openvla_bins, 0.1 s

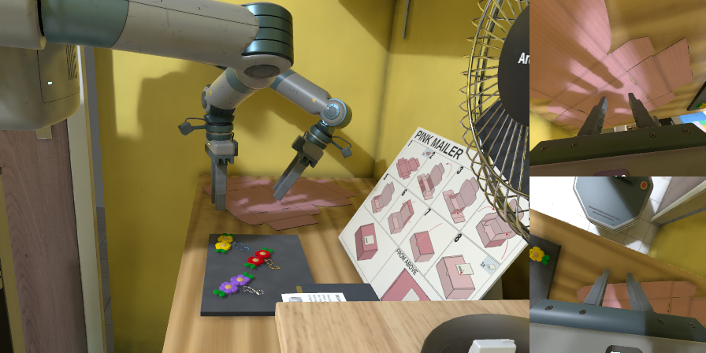R -118 65 1080, -4 95 30, -31 -30 90, 40. L 38 41 1164, -57 79 25, -1 29 -96, 50. Base. Camera 416, 5 -95 -30

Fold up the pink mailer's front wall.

128 132 129 128 128 128 80 128 133 130 128 128 128 99 128 128 128
